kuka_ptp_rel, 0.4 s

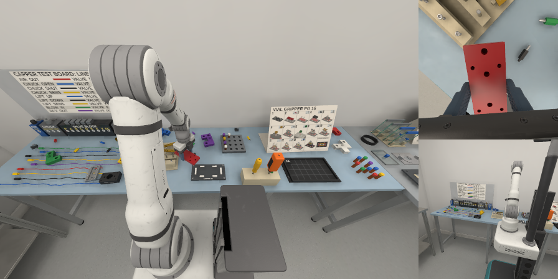R joints 92 20 126 0 34 -57, 49 -409 125, 0 1 -100, -57 -82 -1, 56. Torso joints 525. Base. Head -90 46. Camera -76 69 738, 0 -70 -72, -100 0 0

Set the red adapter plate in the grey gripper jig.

PTP_REL {A1 13.70, A2 2.76, A3 2.81, A4 -0.76, A5 -5.91, A6 -37.54}
GRIP(45.6)
